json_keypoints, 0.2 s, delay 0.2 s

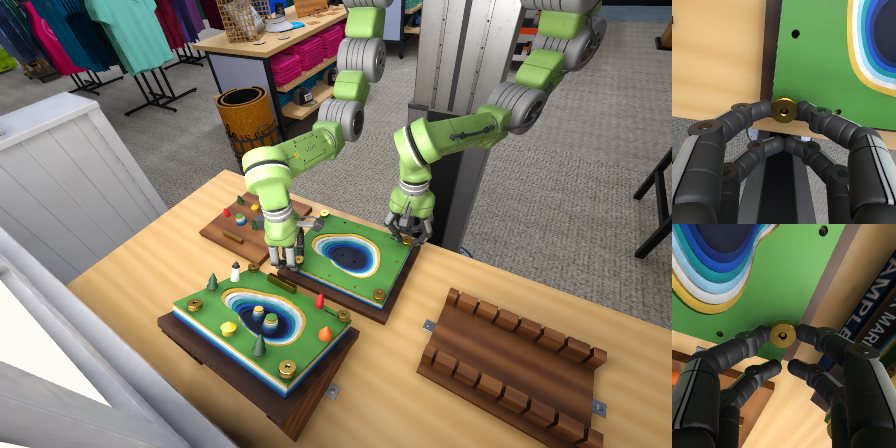R 591 -140 68, 1 -3 -100, 90 44 0, 21, tips 18 -19 147, 18 18 146, -18 11 144, -18 -10 145. L 391 69 68, -4 -1 -100, 17 -99 0, 19, tips 19 17 146, 18 -18 147, -18 -6 143, -18 7 143. Base. Camera 873 235 622, -55 -44 -71, -54 83 -10
{"right": {"points": [589.2, -136.2, 187.5, 572.6, -148.8, 67.5, 609.3, -131.1, 67.5], "thumb": [17.8, -19.1, 147.1], "index": [18.4, 17.7, 146.5], "middle": [-18.4, 10.7, 144.5], "ring": [-18.4, -10.3, 144.5]}, "left": {"points": [395.5, 70.2, 187.6, 394.1, 49.5, 67.8, 387.4, 88.4, 67.6], "thumb": [18.6, 17.5, 146.2], "index": [18.4, -17.9, 146.5], "middle": [-18.4, -6.3, 142.9], "ring": [-18.4, 6.7, 142.8]}, "base": [0.0, 0.0, 0.000]}

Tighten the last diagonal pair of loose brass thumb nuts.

{"right": {"points": [579.2, -135.9, 187.1, 565.6, -134.6, 67.2, 589.3, -144.6, 67.1], "thumb": [18.7, -14.4, 145.6], "index": [18.4, 13.2, 145.1], "middle": [-18.4, 13.7, 145.0], "ring": [-18.4, -13.5, 145.1]}, "left": {"points": [397.8, 80.2, 188.2, 386.2, 72.8, 68.3, 402.3, 92.7, 68.2], "thumb": [18.6, 15.2, 145.3], "index": [19.4, -12.1, 144.7], "middle": [-18.4, -11.7, 145.2], "ring": [-18.4, 12.1, 145.1]}, "base": [0.1, 0.0, 0.000]}
